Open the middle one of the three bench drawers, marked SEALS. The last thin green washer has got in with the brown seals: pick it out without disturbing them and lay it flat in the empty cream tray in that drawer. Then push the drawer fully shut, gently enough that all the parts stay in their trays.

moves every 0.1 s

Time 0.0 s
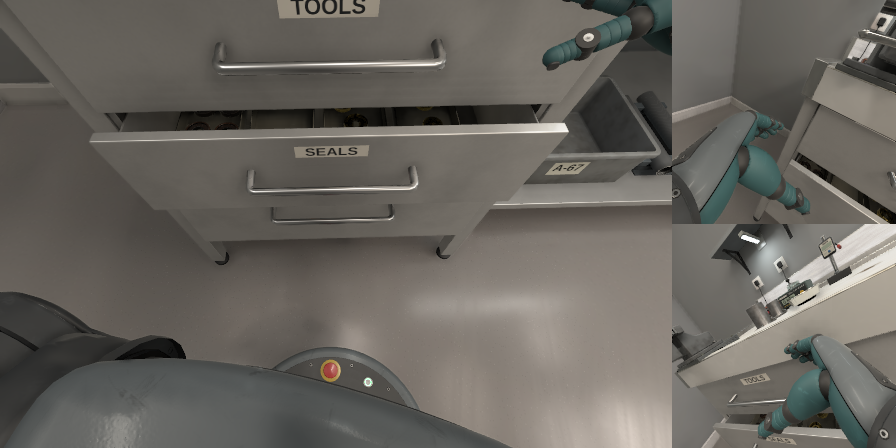C562 R546537324405526515508474596096t515488623i521606624m504606625r487607622l472604602e593583250 L408550298548555569576512437096t515512623i521394624m504394625r487393622l472396602e409591231

R500500499 L500500499
R500498499 L500498499
R500493499e500493500 L500492499e500493500
R501486499e500486500 L501486499e501486500
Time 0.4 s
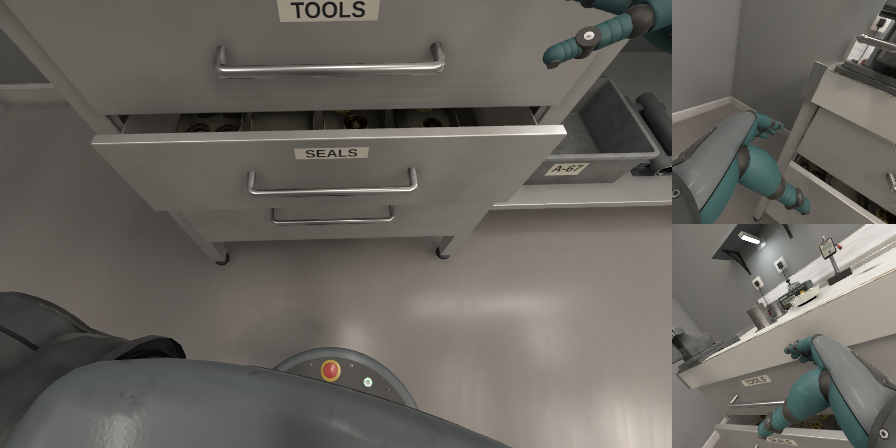C562 R546537324405526515508474596096t515488623i521606624m504606625r487607622l472604602e593584251 L408550298548555569577512437096t515512623i521394624m504394625r487393622l472396602e408592231

R501480499e500481500 L501480499e500481500
R500475499e501477502 L500475499e497476501
R500474499e501476502 L500474499e496475501
R500478499e500479501 L500478499e499478500
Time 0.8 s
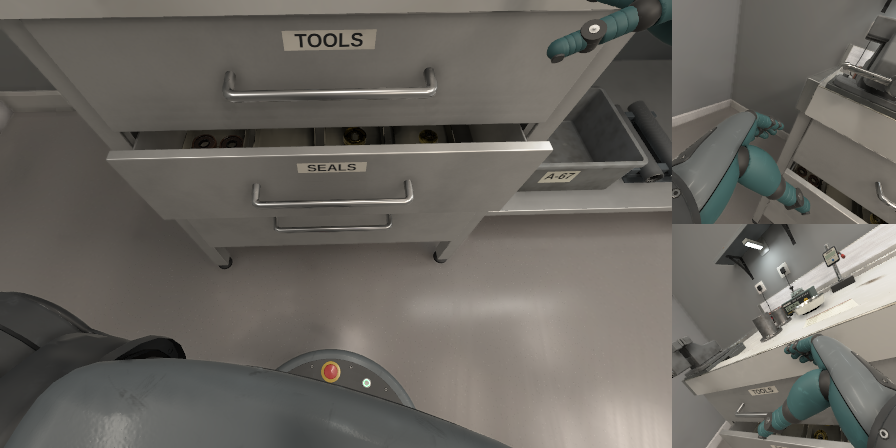C562 R548534325405526515508474596096t515488623i521606624m504606625r487607622l472604602e595582252 L409547299548555568576512436096t515512623i521394624m504394625r487393622l472396602e409590232

R500479499e500480500 L500478499e499479500
R500479498e500479500 L500479499e500479500
R501479498e500480500 L501480499e501480500
R501480499e499480500 L501480499e501481500
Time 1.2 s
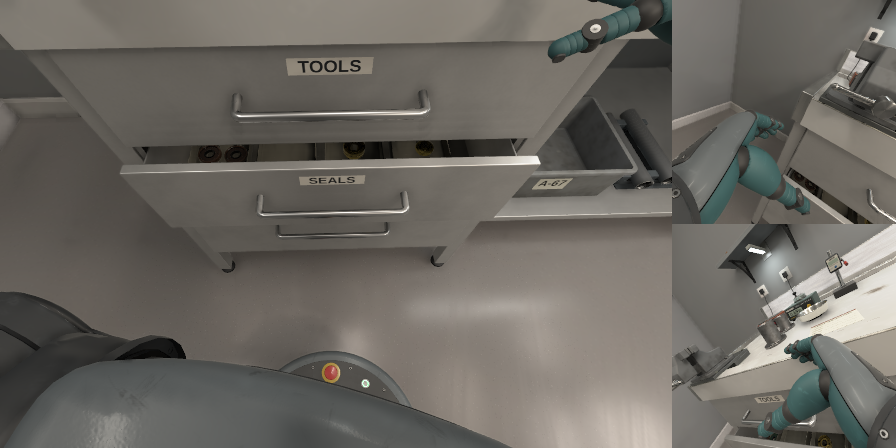C562 R547535324405526515508474596096t515488623i521606624m504606625r487607622l472604602e594583251 L409548299548555568576512436096t515512623i521394624m504394625r487393622l472396602e408590232

R500480499e500480500 L500479499e501480500
R500479499e500479500 L500478499e500479500
R500479499e500479500 L500479499e500480500
R500480499e500480500 L500480499e501481500
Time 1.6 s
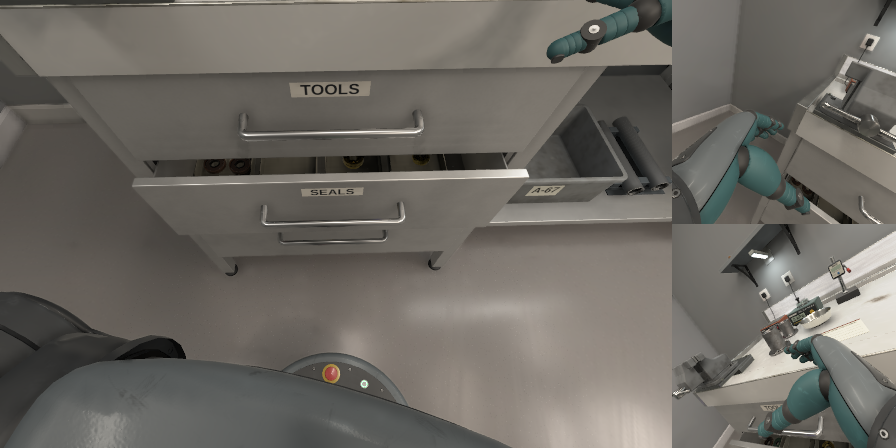C562 R550531322405526516509474596096t515488623i521606624m504606625r487607622l472604602e597579249 L411544298549555568576512436096t515512623i521394624m504394625r487393622l472396602e410587231

R501483499e499482499 L500483499e504484499
R501489499e498487498 L501489498e506489499
L501496498
hold
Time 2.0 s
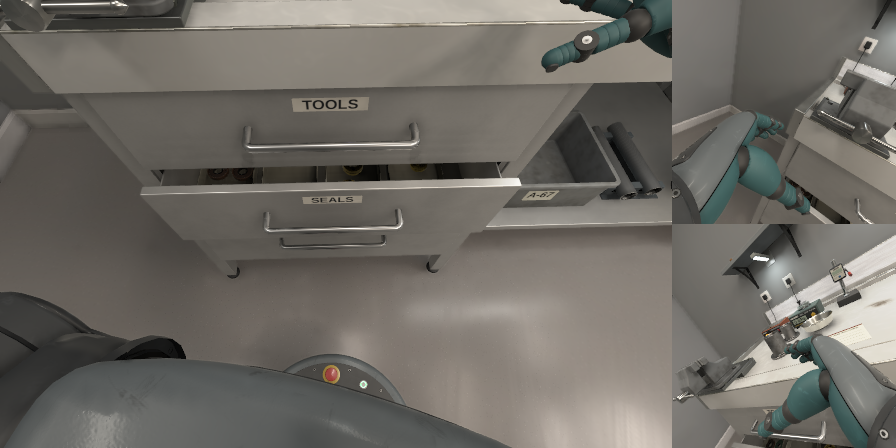C562 R548539326405526515508474596096t515488623i521606624m504606625r487607622l472604602e594585252 L409552300548555568576512436096t515512623i521394624m504394625r487393622l472396602e410593233

R500499499
hold
hold
R499506493495496507500t500503501i500497501m500497500r500497500l500498501
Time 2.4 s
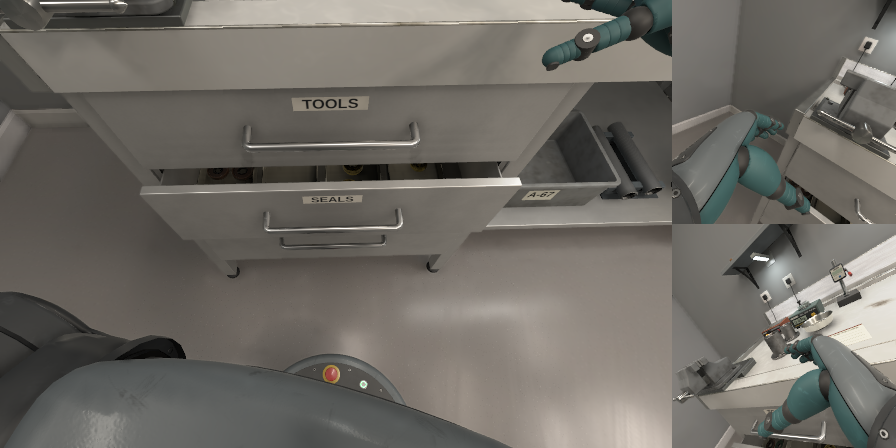C562 R544538323404525514508475597096t515488623i521606624m504606625r487607622l472604602e591584250 L406551298548555568576512436096t515512623i521394624m504394625r487393622l472396602e406593231

R497514488488492515500t500508501i500492501m500491500r500491500l500494503
R495521483482489521500t500512501i500489501m500488500r500488500l500492504
R494524480480487526500t500512500i500488500m500488500r500488500
R492526482478486528500t500511500i500489500m500488500r500488500l501495502
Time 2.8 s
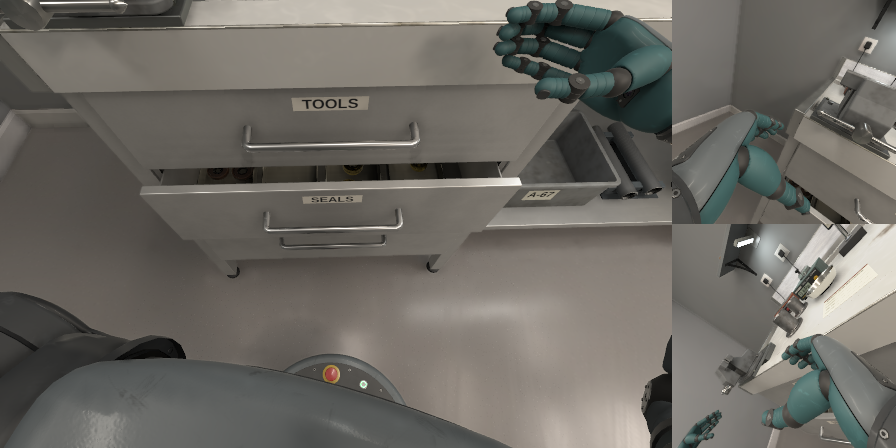C562 R541547315400492495494503600075t515502624i521591626m504592625r488592622l472596606e586593243 L406551298548555568576512436096t515512623i521394624m504394625r487393622l472396602e406593231

R492527485478486528500t500512500i500489500m500488500r500488500l501492503
R491528487478487529500t500513500i500489500m500488500r500488500l500488503
R491528489478487529500t500512500i500489500m500488500r500488500l500485502
R491528491478487528500t500510500i500489500m500489500r500490500l500487500
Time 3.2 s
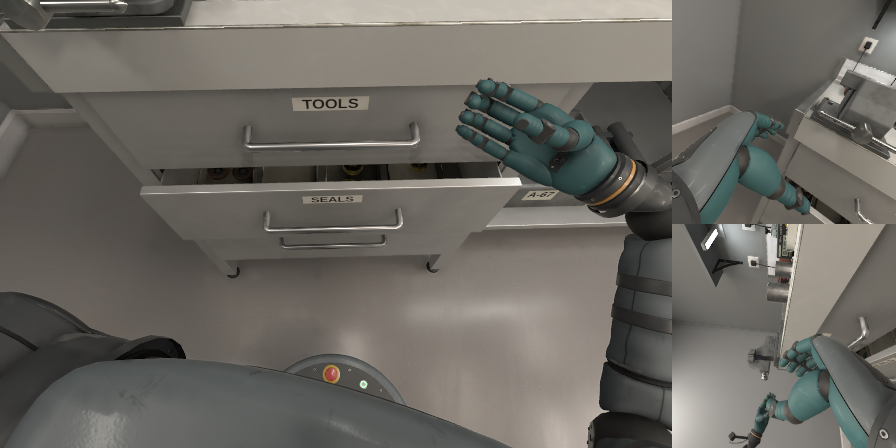C562 R538558310417446486467528590045t515517624i521577626m504576625r488576622l472580610e576604235 L406551298548555568576512436096t515512623i521394624m504394625r487393622l472396602e406593231

R490528493477488528500t500503500i500495500m500495500r500495500l500491499
R490527494477489528500t500502500i500496500m500497500r500497500l500497500
R489526494478489528500t500499500i500499500m500499500l500499500
R489526494478488529500t500506499i500495499m500498499
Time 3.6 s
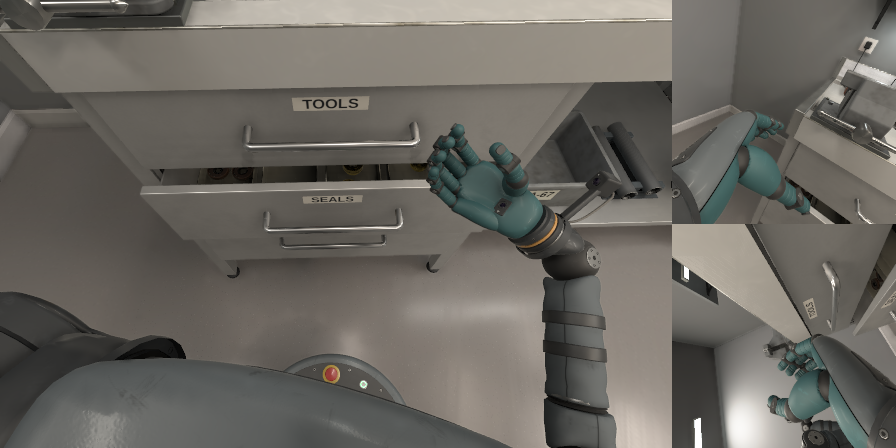C562 R534568308450414499438535571037t515520624i521572626m504572625r488572622l472575609e564610226 L406551298548555568576512436096t515512623i521394624m504394625r487393622l472396602e406592231

R489526495478488529500t500502500i500499500m500499500l500499500
R489526495479489529500t500505500i500498500m500499500e481505480
R489525495479489529500t500499500i500502500m500500501e489502480
R490525496479489529500t500499500e493500482 L501499499
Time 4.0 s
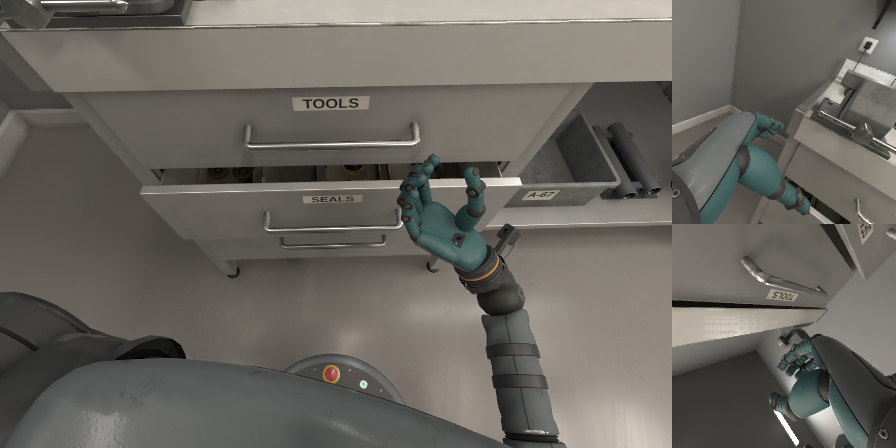C561 R531579308490404525415521548033t515523624i521570625m504571626r488572622l472574609e555613217 L406551298548555568576512436096t515512623i521394624m504394625r487393622l472396602e406592231

R490524497479489529500e493499484
R489524497479488530500e494499485
R489523497479488530500e493499486
R490524497480489530500e493499487
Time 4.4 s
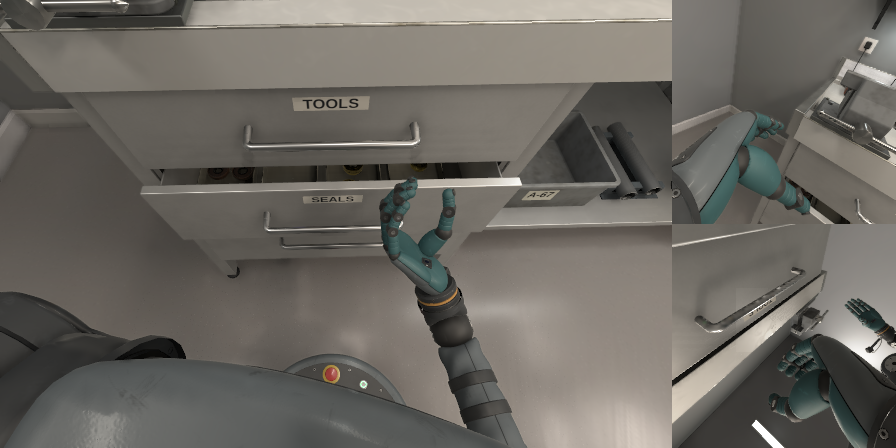C561 R528591308525421556405491529034t515522624i521571625m504571626r488572622l472574609e552613210 L406551298548555568576512436096t515512623i521394624m504394625r487393622l472396602e407592231

R491524497480489531500e490499487
R491524498480489531500e486499487
R491523499481489531500
R491523499481490531500
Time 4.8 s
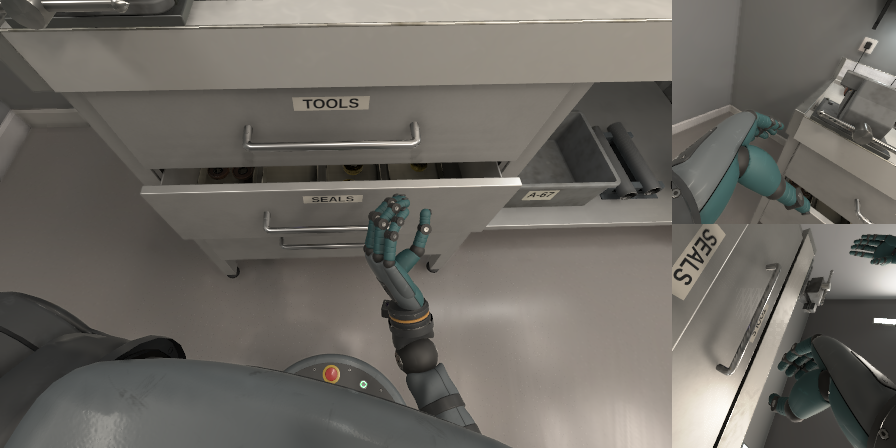C561 R524603308543459580414454522034t515522624i521571625m504571626r488572622l472574609e547612205 L406551298548555568576512436096t515512623i521394624m504394625r487393622l472396602e407592231

R492524499481490532500
R492524500482490532500
R493524500482490532500
R493525500482490532500
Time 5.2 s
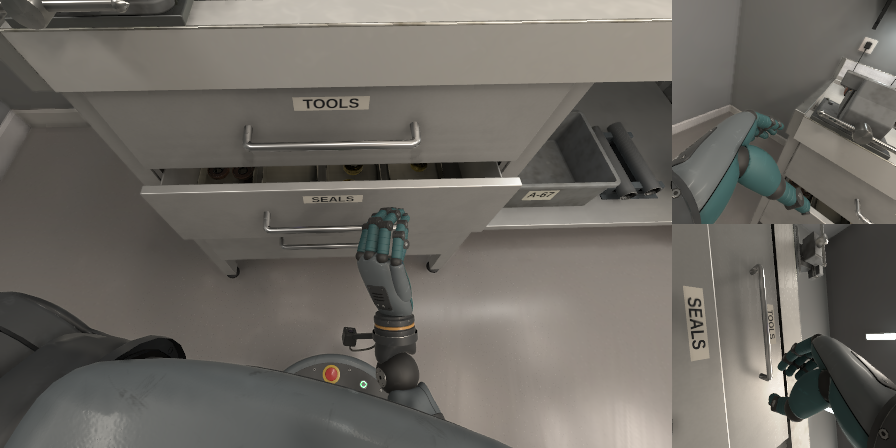C561 R520616309539505592441424528034t515522624i521571625m504571626r488572622l472574609e542611200 L406551298548555568576512436096t515512623i521394624m504394625r487393622l472396602e407592231

R493525501482491532500
R494525502482491533500
R494526502482491533500
R494528503482491532500
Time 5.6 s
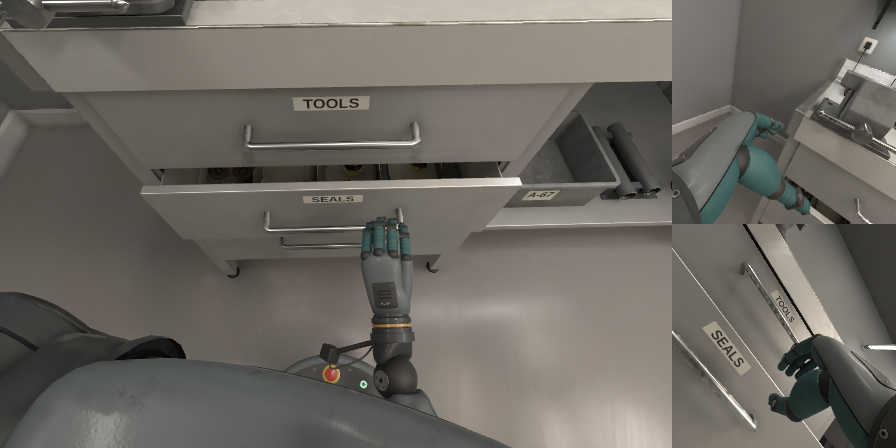C561 R516629310513544589478414546034t515522624i521571625m504571626r488572622l472574609e541610198 L406551298548555568576512436096t515512623i521394624m504394625r487393622l472396602e407592231

R495530507483492530500
R496529518488495520500
R497526527495498509500
R498520526498499503500
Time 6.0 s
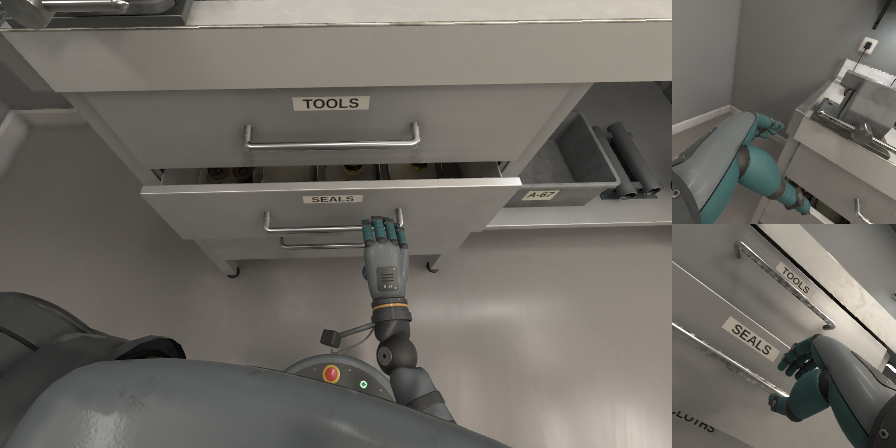C561 R513642318494557582496418557034t515522624i521571625m504571626r488572622l472574609e543612206 L406551298548555568576512436096t515512623i521394624m504394625r487393622l472396602e407592231

R499514520
R500509514
R500506509
R500504504
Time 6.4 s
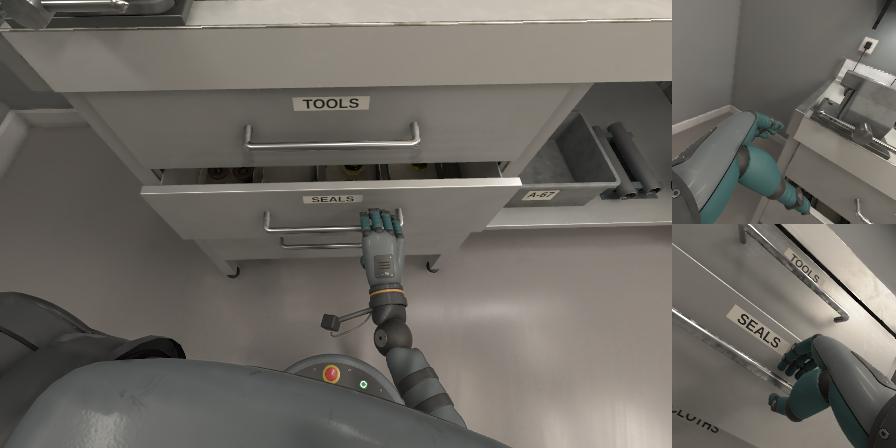C561 R513646324494558581496418557034t515522624i521571625m504571626r488572622l472574609e543614214 L406551298548555568576512436096t515512623i521394624m504394625r487393622l472396602e407592231

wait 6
R501499499
hold
R501500499
hold
Rt500503500i500498500m500496499r500497500l500497500
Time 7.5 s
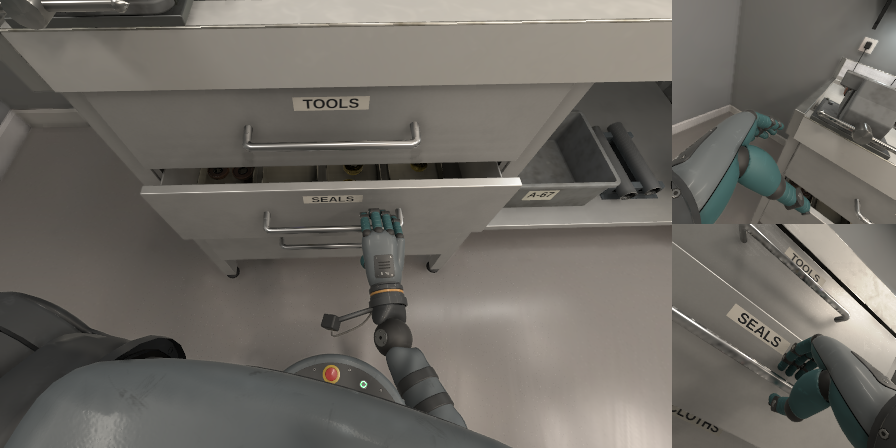C561 R513646324494558581496418558034t515522624i521571625m504571626r488572622l472574609e543614215 L406551298548555568576512436096t515512623i521394624m504394625r487393622l472396602e407592231

R500501501t500505500i500496500m500494499r500495500l500495500
R500502504i500496500m500494500r500495500l500495500
R500503505t500504500i500496500m500495500r500495500l500495500
R500504505t500504500i500496500m500495500r500495500l500495500
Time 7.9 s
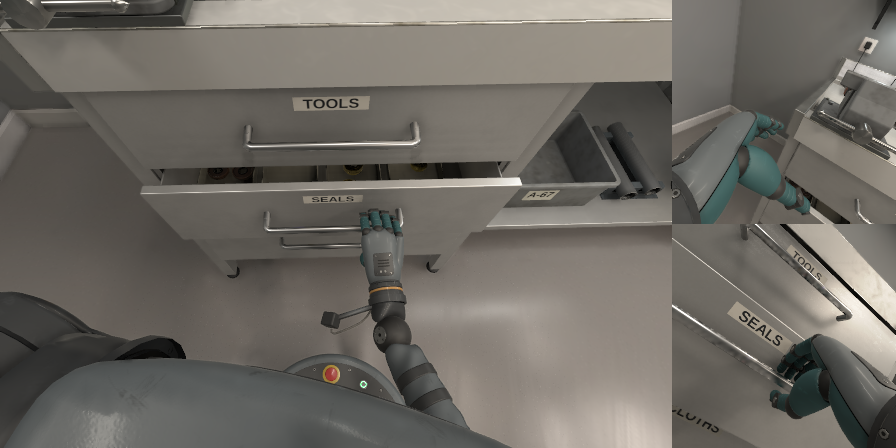C561 R513647325494558581496418557023t515527624i521567625m504564625r488566622l472568609e543614217 L406551298548555568576512436096t515512623i521394624m504394625r487393622l472396602e407592231

R500502503t500504500i500496500m500495500r500495500l500495500
Rt500504500i500496500m500495500r500495500l500495500
R501500500t500504500i500496500m500495500r500495500l500495500
Rt500504500i500496500m500495500r500495500l500494500
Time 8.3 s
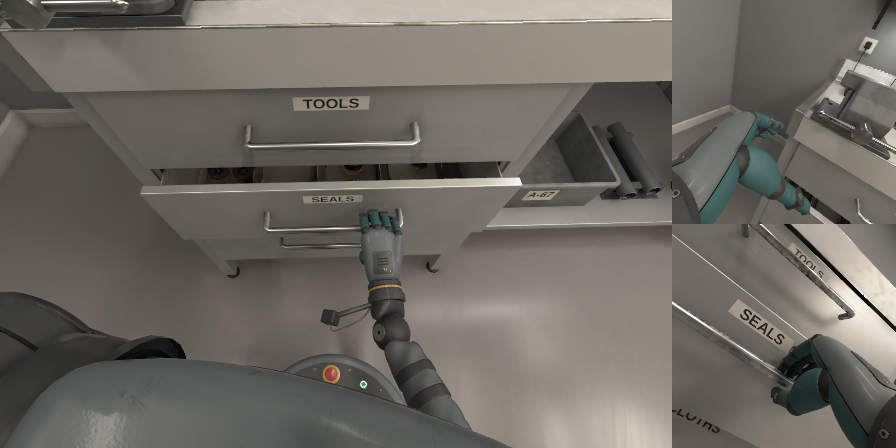C561 R513647326494558581496418557013t515532624i521562625m504558625r488559622l472561609e543614218 L406551298548555568576512436096t515512623i521394624m504394625r487393622l472396602e407592231

Rt500504500i500495500m500495500r500494500l500494500
Rt500504500i500495500m500495500r500494500l501494500
R500500496t499504500i500495500m500496500r500495500l501495500
R500500492t499505500i500495500l501500500
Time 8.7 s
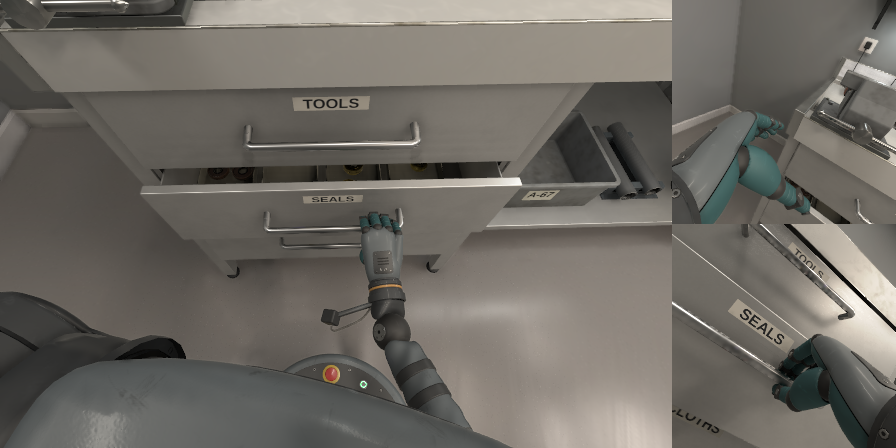C561 R513647326494558582496418557003t515536625i521556625m504552626r488552622l472556610e543614218 L406551298548555568576512436096t515512623i521394624m504394625r487393622l472396602e407592231

R501500485t500499500i500495500l501500499e504499488
R501500476499500500500t501509497i500496498m500498499r500498499l501496499e505498480
R501500467t503527488i499486493m500493496r501494497l500496499e504496471
R501500460498501500500t506540477i498479488m501489493r501492496l501496499e503493466
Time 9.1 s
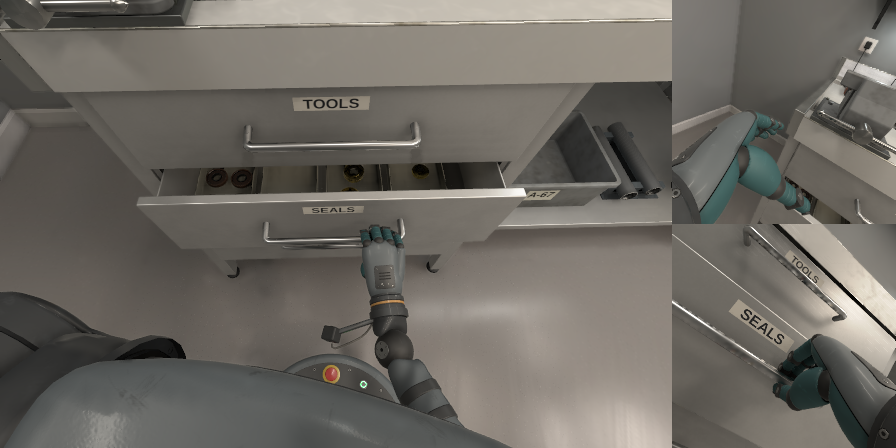C562 R513647317494559581495419558000t515539624i521553625m504550625r487552622l472557610e545613209 L406551298548555568576512436096t515512623i521394624m504394625r487393622l472396602e407592231

R501499458498501501500t506542474i498478488m501489493l501494498
R501498459498500501500t506540475m501491495
R500497460498500501500i498481490
R500497461498501501500t505539476l502494498
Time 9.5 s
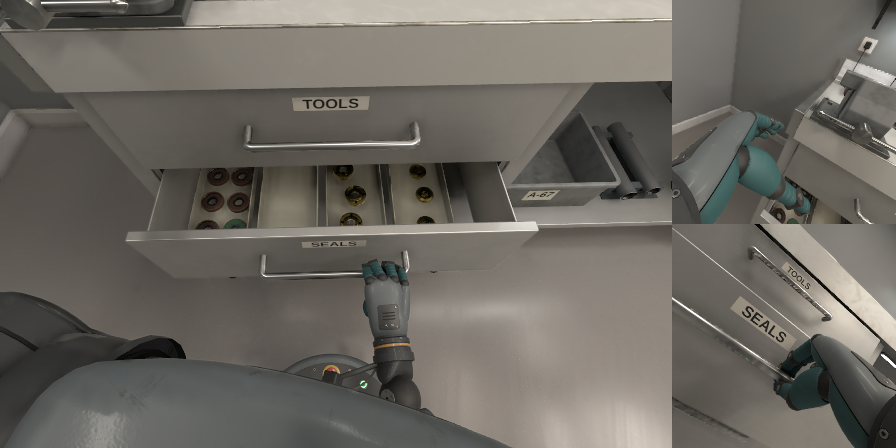C561 R514648300495562578494421562000t516541623i521551624m508547623r487550621l471557610e547609195 L406551298548555568576512436096t515512623i521394624m504394625r487393622l472396602e407592231

R500497460498501501500
R500497461
R500497464499500501500
R499497469
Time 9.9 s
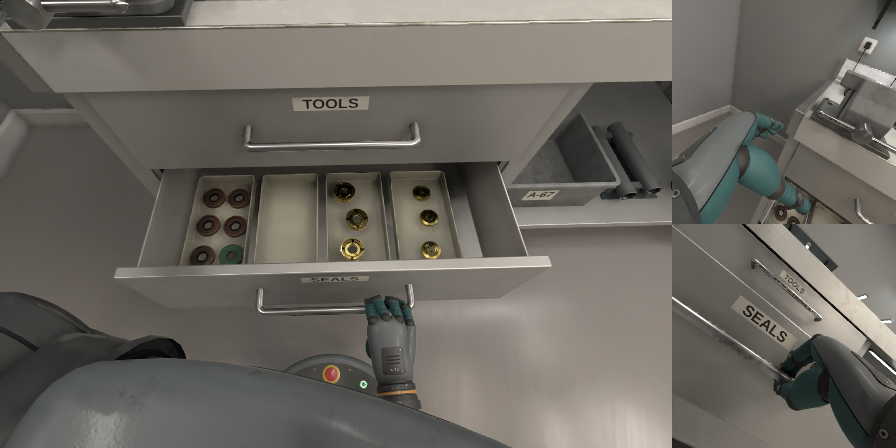C561 R514648283495564577494423564000t516541623i521551624m507547623r487550621l472557610e550602184 L406551298548555568576512436096t515512623i521394624m504394625r487393622l472396602e406592231

R499497477
R499497485500501502500
hold
hold
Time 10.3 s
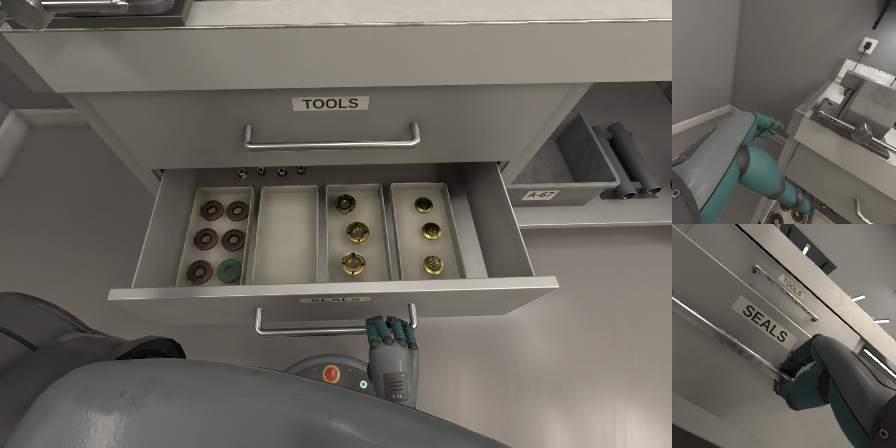C561 R514648276495564576494423564000t516541623i521551624m507547623r487549621l472557610e552599180 L406551298548555568576512436096t515512623i521394624m504394625r487393622l472396602e406592231

hold
hold
Ri498482491 Li499500500m500507500r500502500
Rt504539476 Li497500500m500533494r500520501l501508504
Li495500500m501555473r501551487l503537506
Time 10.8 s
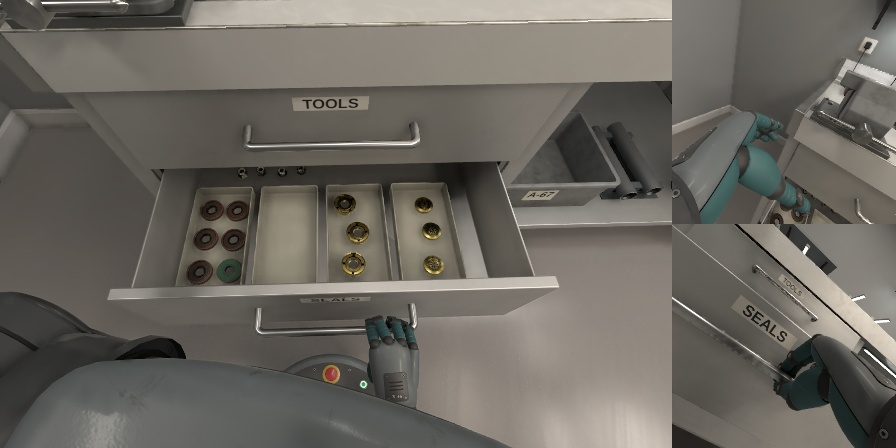C561 R514648276495564576494423564000t516541623i522551624m507547623r487549621l472557610e552599180 L406551298548555568576512436091t515512623i519394624m504418622r487408622l473402605e406592231

Lm502549457r502561457l507561486
Li497500500m502525462r502540448l506551460
Rr501495498 Lm501507480l504524457
Rt504538476l503494498 Lm500502493r501501488l501504475
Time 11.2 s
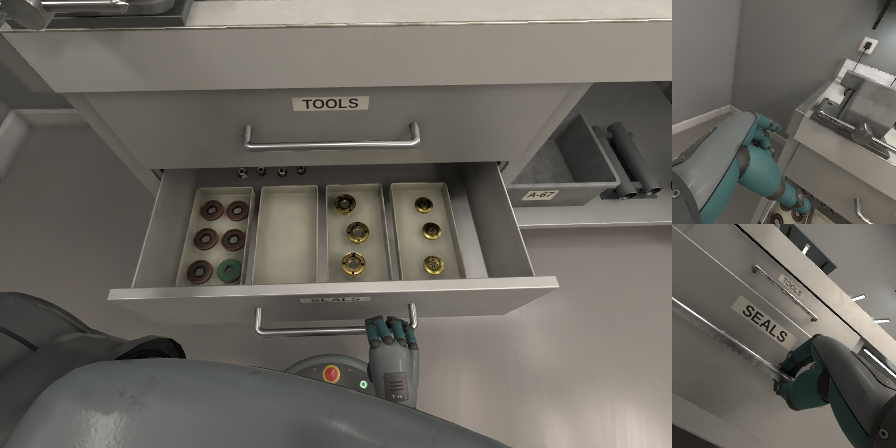C561 R514648276495564576494423564000t516541623i522551624m507547623r487549621l472557610e552599180 L406551298548555568576512436072t515512623i515395624m506456579r490460570l479462567e406592231

Lm500501495r500500498
Rr502494497 Lr500500498
Rl502495498 Ll500500498e499502507
Rt504539476 Lr500500498e499504515
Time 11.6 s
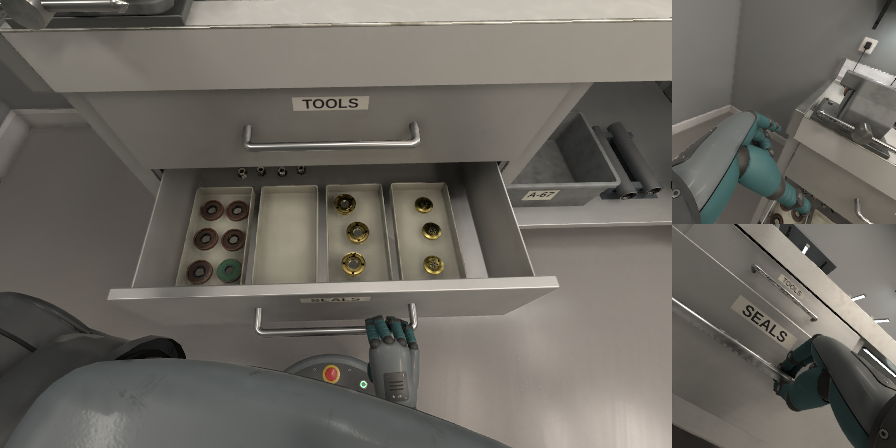C561 R514648276495564577494423564000t516541623i522550624m507547623r488549621l472556609e552599180 L406551298548555568576512436072t515512623i515395624m506457575r490460568l479462562e406593232

Rr500496498 Lr500500498l500500498e499504518
Rt504539477 L502503501498501500500t500495501i500509501l500499498
L504510505494502501500t500490501i500515501e499498494
Rr501495498 L507519509490504501500t500488501i500515496e499494481
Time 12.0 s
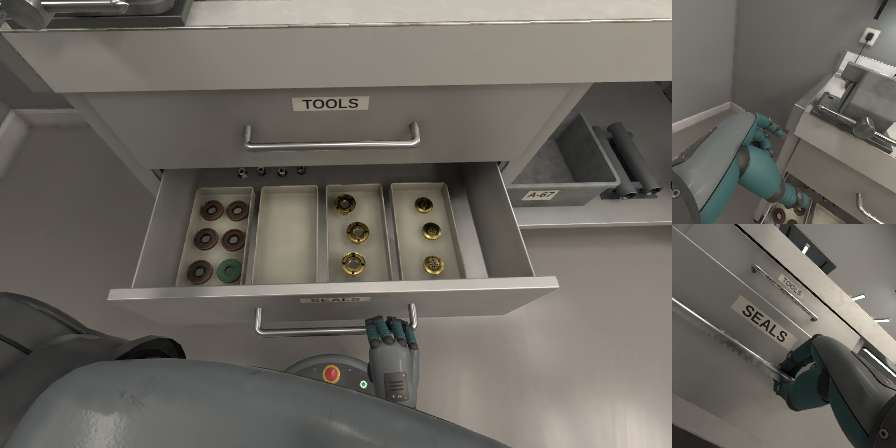C561 R514648276495564576494423564000t516541623i522550624m507547623r487549621l472557609e552599180 L407554300549559564575509434057t515505624i515408625m506457575r490460566l478461560e406593236

L510527512486505501500t500489499i500513488e497492482
Rr501494497 L512531514484505501500t500489493i501512483e495491490
L513533516484505502500t500488486i501510488
L514534515483505503500t500489485i501510495
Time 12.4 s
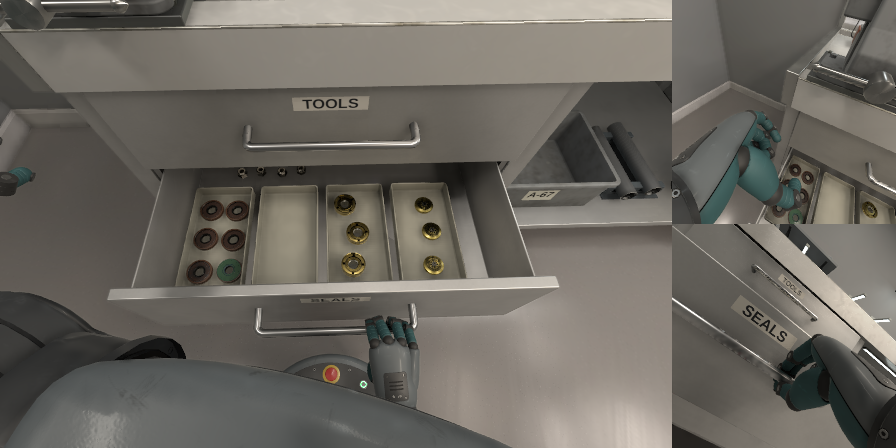C561 R514648276495564576494423564000t516540623i522550624m507547623r487548621l472557609e552599180 L412569306552573544569494428033t516488614i516424608m506457575r490460566l478461560e404590230

L515535514483505503500t501490489i501510499
L517536514484505504500t501489495i501505500
Rr502494497 L518538513484504505500t501490498i500505500
L520540511484503506500t500495499i500502499
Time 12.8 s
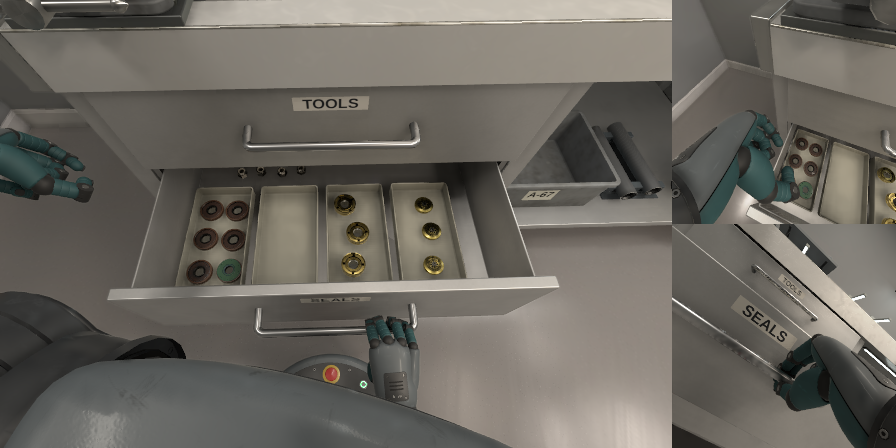C561 R514648276494564576494423564000t516540623i522550624m507547623r488549621l472556609e552599180 L420586311550585519565479427016t517476607i517432608m506457575r490460566l478461560e399584232

L522541510485503507500t500495498i501509496m500500498r500499498l500500498
Rt503539477r501495497 L523542508486503509500t500502500i500501500m500499500r500499500l501500500
L524544505487502510500t501498500
L523544503489502510500t501496499i501503499m500499500r500500501l501500500
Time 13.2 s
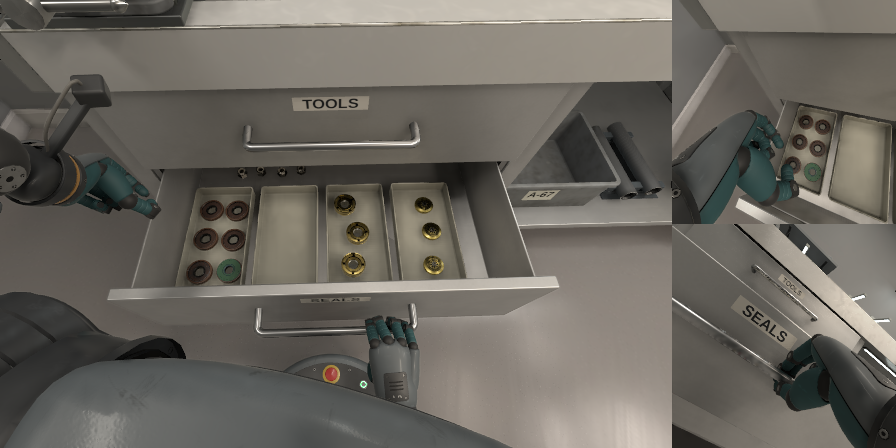C561 R514648276494564576494423564000t516541623i522550624m507547623r488549621l472557609e552599180 L429606313538593499565472429013t517473606i517435607m506456574r490460566l479461560e393577240

L521542501491502510500t501487495i502513494m500500497r500500497l500500497
L518539500492501510500t500499500i500500501m500501500r500501500l499500500
Ri498483491 L513532499493500508500t500503502i499494503r500500501l500500501
L508526499494500506500t500506503m500500502
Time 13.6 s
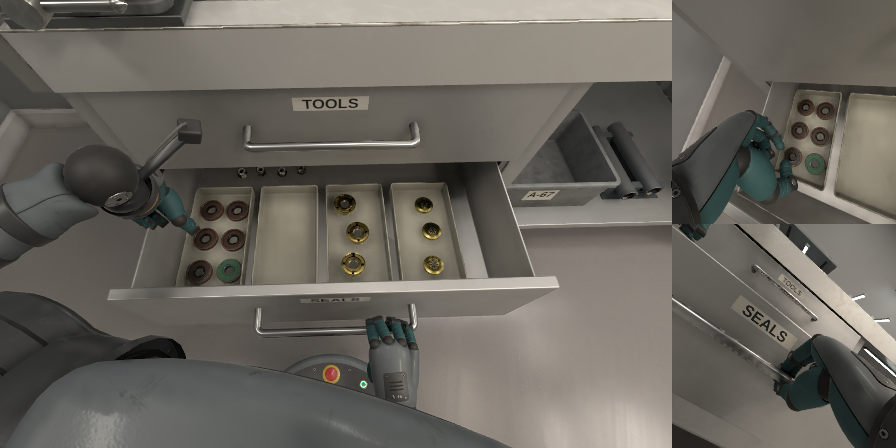C562 R514648276494564576494423564000t515541623i520551624m507547623r488549621l472557609e552599180 L435622313525596487568473432009t518470606i518436607m506457574r490460566l479461559e390567256

L506524499495499504500e503494525
L504524499495499504500e508514515
L503533498493499507500e515535510
L500544498491499510500
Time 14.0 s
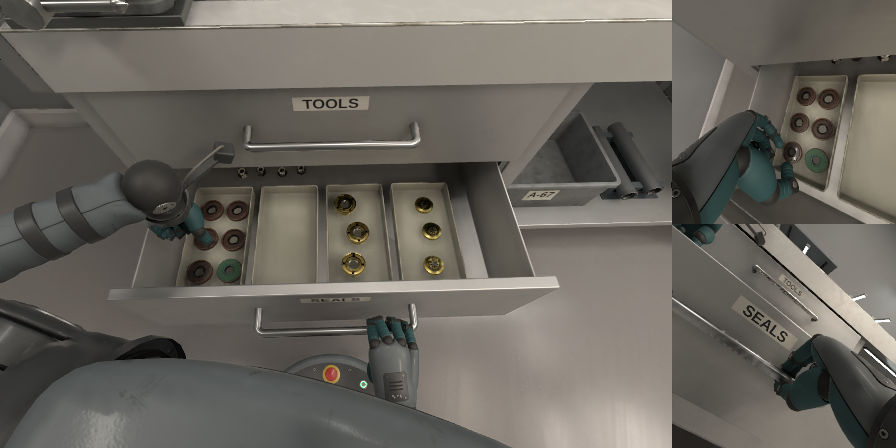C561 R514648276494564576494423564000t515541623i520551623m507546623r488549621l472557609e552599180 L436635313516596479572474435011t518472606i518435608m506457574r490460566l479461560e393572264

L498548498492500509500
L495547497494500508500
L496540498497500506500
L498532498499500503500
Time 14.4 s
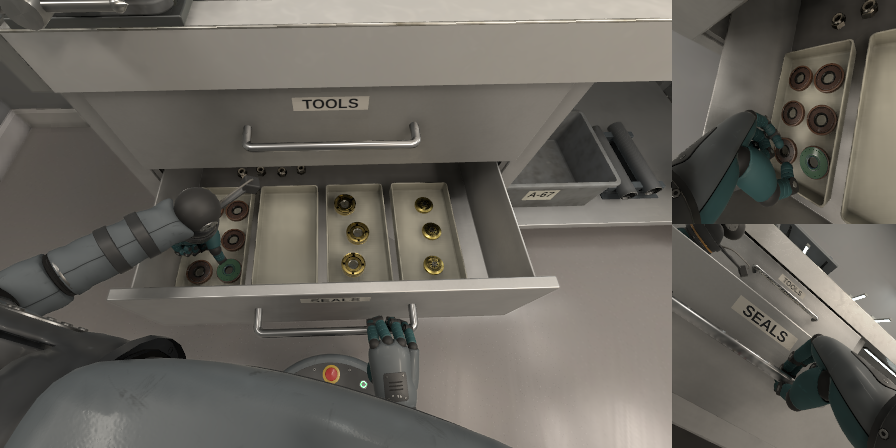C562 R514648276494564576494424564000t515541623i520551623m507546623r488549621l472557609e552599180 L434655312506595471574476438011t518472606i518435608m506456574r490460566l479461560e402586265

L499524499
L500518499
L501510499
L500503499
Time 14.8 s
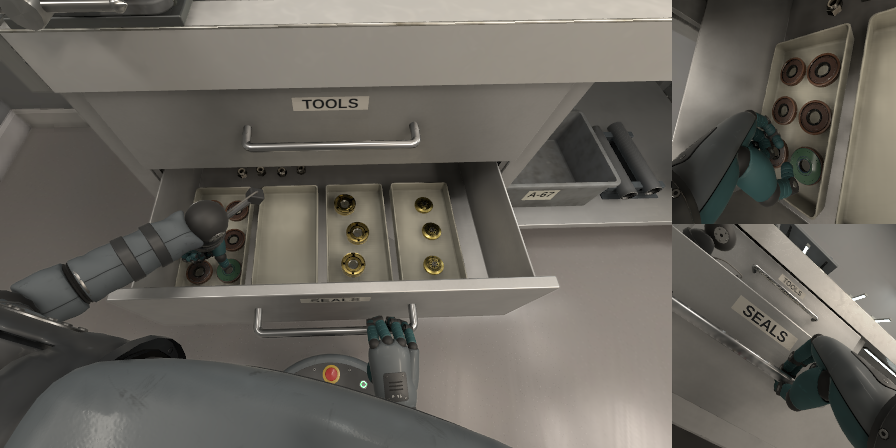C562 R514648276494564576494423564000t515541623i520551623m507546623r488549621l472557609e552599180 L434661312505595471575477438011t518472606i518435608m506456574r490460566l479461560e404590264

hold
hold
Rt503538477l502495498
hold
hold
Ri500484492 L500499499
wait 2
L501500499
L502501500499500499500
L503503500498500498500
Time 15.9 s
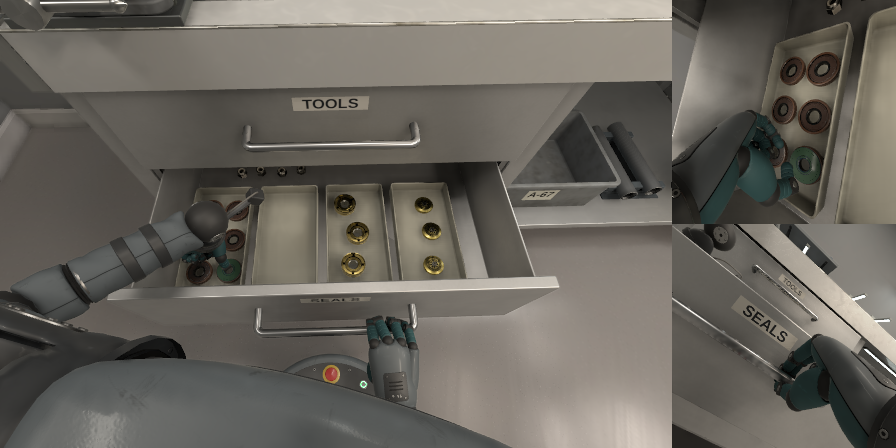C562 R514648276494564576494423564000t515541623i520551624m507546623r488549621l472557609e552599180 L434662312506595470574476438011t518472606i518435608m506456574r490460566l479461560e405590264

L502504500
L500505499
L500505499
L500505499
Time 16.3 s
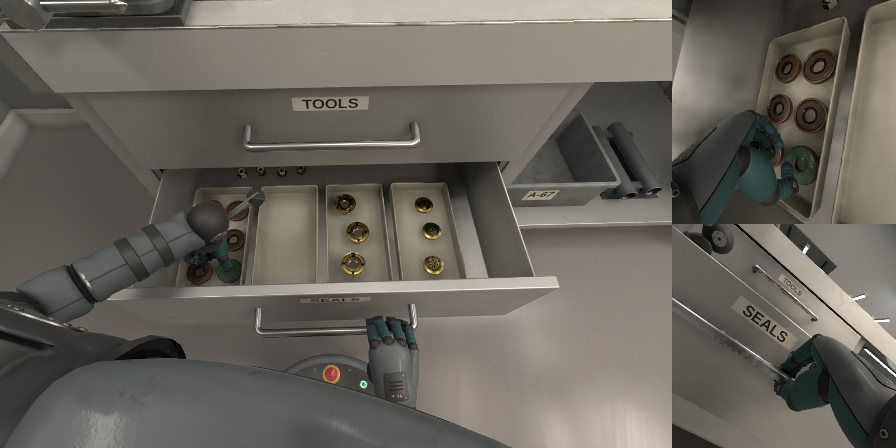C562 R514648276494564576494423564000t515541623i520550624m507546623r488549621l472557609e552599180 L434664312507595469574474438011t518472606i518435608m506456574r490460566l479461560e405591264

Rt503538478 L500505500
L500505500
L500505499
L500504499
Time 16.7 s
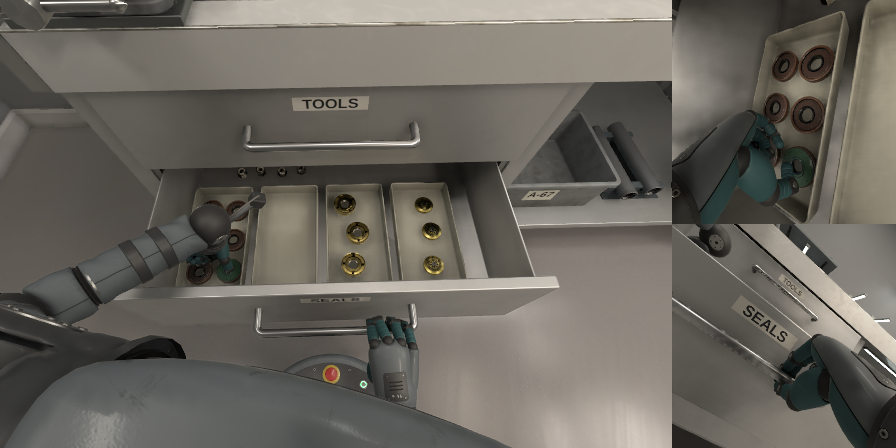C562 R514648276494564576494423564000t515541623i520550624m507546623r488549621l472557609e552599180 L434666312507595469574474438011t518472606i518435608m506456574r490460566l479461560e406592264

L500503499
L500503500
L500502500
L501502500
